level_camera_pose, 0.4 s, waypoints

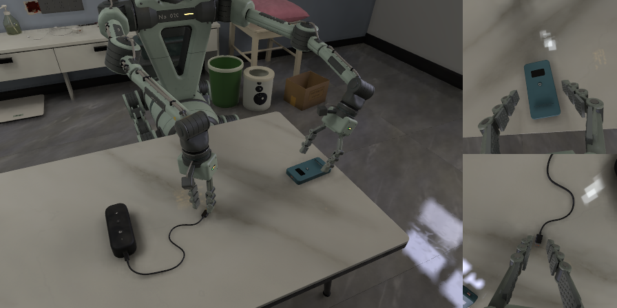R -65 642 592, 6 100 -2, -92 6 39, 30. L 268 636 777, -44 87 -24, -48 0 88, 90. Camera 688, 1 62 78, 100 -2 0
R484660398506600498408506539030 L567659444456587476452500588090

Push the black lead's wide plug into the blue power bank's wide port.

R484667398505600498408506539030 L567666444456587477453500588090
